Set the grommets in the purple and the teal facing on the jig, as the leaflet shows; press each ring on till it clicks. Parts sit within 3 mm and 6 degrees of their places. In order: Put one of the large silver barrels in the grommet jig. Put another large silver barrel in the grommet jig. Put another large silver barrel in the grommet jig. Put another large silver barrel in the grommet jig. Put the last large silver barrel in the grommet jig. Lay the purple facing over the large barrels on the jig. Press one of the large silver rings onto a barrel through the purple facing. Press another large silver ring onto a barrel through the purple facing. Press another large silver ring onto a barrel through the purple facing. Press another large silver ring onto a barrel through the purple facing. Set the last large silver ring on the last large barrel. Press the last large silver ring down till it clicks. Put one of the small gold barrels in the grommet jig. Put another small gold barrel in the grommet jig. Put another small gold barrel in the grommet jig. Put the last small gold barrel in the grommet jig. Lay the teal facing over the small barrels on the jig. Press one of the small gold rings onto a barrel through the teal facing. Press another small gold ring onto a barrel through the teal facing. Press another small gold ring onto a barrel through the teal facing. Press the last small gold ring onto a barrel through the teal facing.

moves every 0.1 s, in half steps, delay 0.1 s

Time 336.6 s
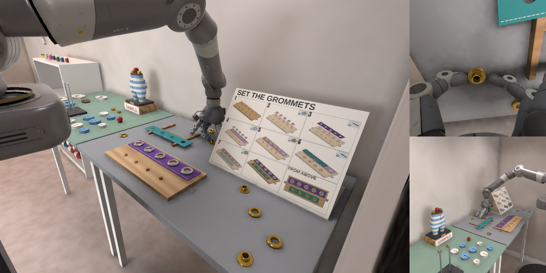C524 R509608474500600500444500583036t500469658i530625657m500528660r470621660e484481398

hold
Rt500504500m500496500r500503497
Rt500505500
Rm500495500
Rt500504500m500495500
Rm500495500
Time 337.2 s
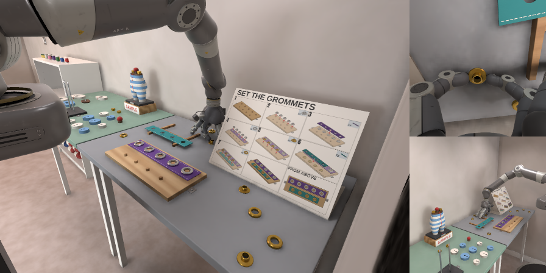C524 R509608474500600500444500583028t500473658i530625657m500524660r470621661e484481398

Rt500499499i500498501m500498499r500503497
Rt500500498i500495505m500498498r500501499
R500498500t500502498i500493506m500496498r500499501
R500492500i500493506r500498501
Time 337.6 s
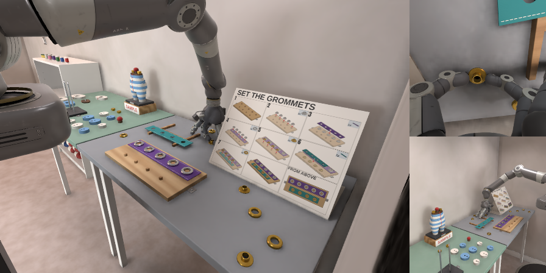C524 R509607474500600500444500583028t500472658i530623658m500523660r470620661e484481398

R500484500i500493505r500498501
R498474499i500495504r500499501
R494458494i500495503r500494504
R484448488500498500500i500496503r500494504
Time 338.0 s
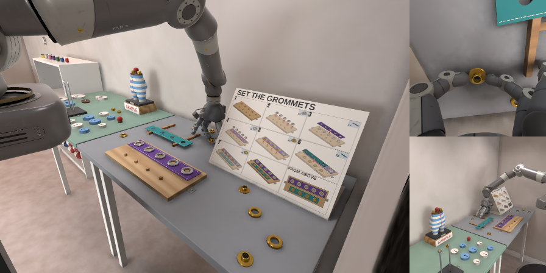C524 R509604474500600500444500583028t500472658i530615665m500523660r470618663e484478397

R459458471502496501500r500497502e500448468
R436476456501494503500r500498501e500446461
R425490445499494502500e495448465
R420496442499494502500
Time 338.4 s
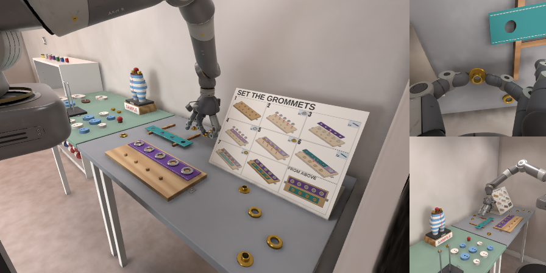C524 R499595466500600501441499581028t500472658i530611668m500523660r470612667e483464389

R417500443501494503500
R417500443501494503500
R418500441501492503500
R418500441499492502500e487466483
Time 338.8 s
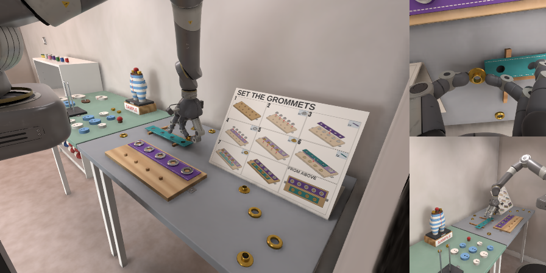C524 R483595455499600502438498578028t500472658i530611668m500523660r470611667e481456385

R418500441499494502500
R419500444501494503500
R417500443501494503500
R418500441499494502500
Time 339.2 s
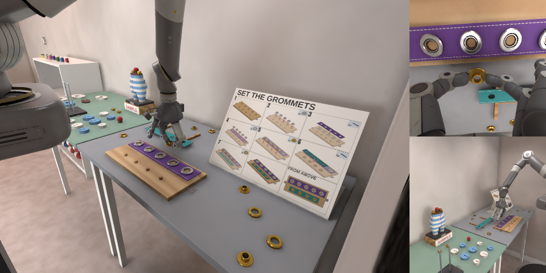C524 R462595441498600503433497574028t500472658i530611668m500523660r470611667e474445382

R420500442499492502500e472470509
R421502445501492503500e472476512
R431508451e476482518
R442510460500496500500e481492521
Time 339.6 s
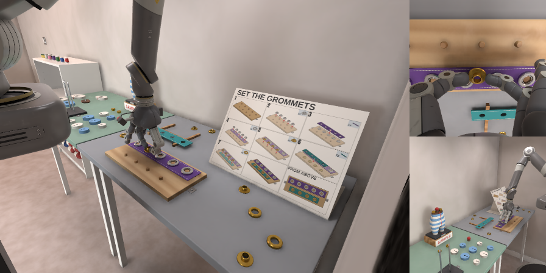C524 R447595430497600503430496571028t500472658i530611668m500523660r470611667e469440384

R462514473499496502500e492502518
R480514486
R494510494
R499504497
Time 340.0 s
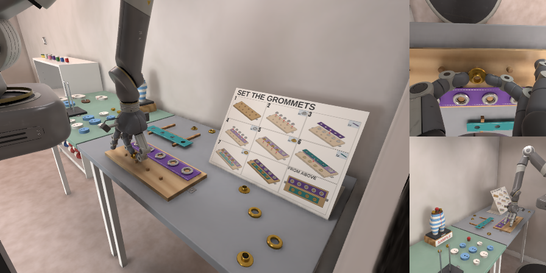C524 R438598423497600503428496570028t500472658i530611668m500523660r470611667e466440389

hold
hold
R502508501t500502500
R502514501i500500499r500501500
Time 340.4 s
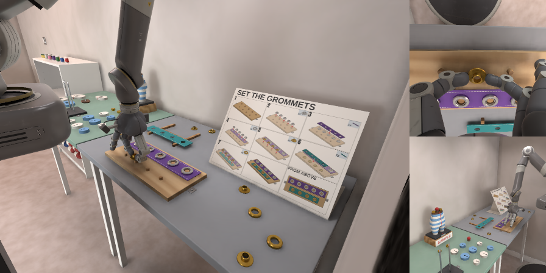C524 R438598423497600503428496570028t500472658i530611668m500523660r470611667e467440389

R500518500i500501499r500501499
R500518500i500502498m500497499r500502499
R501516498i500503498
R501512498t500501499r500502499
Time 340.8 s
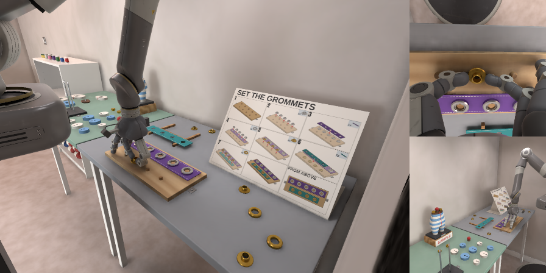C524 R438603423496600502428496570028t500472658i530612667m500523660r470612666e468443391

R500506500i500502499r500501499
Rt500501500r500501499
hold
Ri500501500r500501499
Rm500498499
